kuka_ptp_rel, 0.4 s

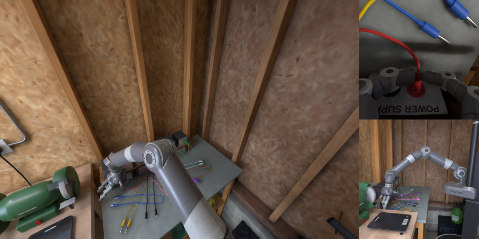R joints -29 57 24 76 -39 49 -74, 564 505 39, 10 16 -98, -52 85 9, 12, tips 0 -19 158, 30 118 162, 0 17 160, -30 117 163. Torso joints 752. Base. Camera 30 147 847, 86 -9 -49, -11 -99 0

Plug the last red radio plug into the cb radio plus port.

PTP_REL {A1 0.18, A2 -1.05, A3 0.09, A4 1.43, A5 0.14, A6 -0.44, A7 0.49}
GRIP(17.0)
SET_index({index_x 0.0, index_y 2.4, index_z -2.6})
SET_middle({middle_x 0.0, middle_y -1.2, middle_z 0.2})
SET_ring({ring_x 0.0, ring_y 2.4, ring_z -2.6})
